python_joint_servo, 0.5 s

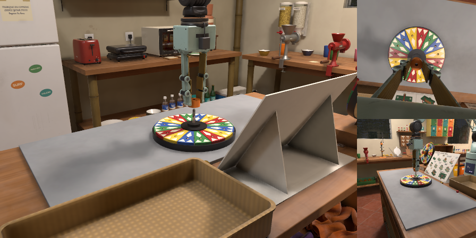R joints 2 44 107 0 30 -2, 782 -33 153, 0 0 -100, 0 -100 0, 42. Torso joints 249. Base. Camera 6 592 431, 76 -55 -34, -59 -81 -1
arm.servo_j([0.042, 0.760, 1.863, -0.005, 0.518, -0.040])
arm.gripper.move(0.042)
torso.move(0.249)
base.move(0.000, 0.000, 0.000)

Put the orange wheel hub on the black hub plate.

arm.servo_j([0.042, 0.771, 1.865, -0.007, 0.505, -0.038])
arm.gripper.move(0.029)
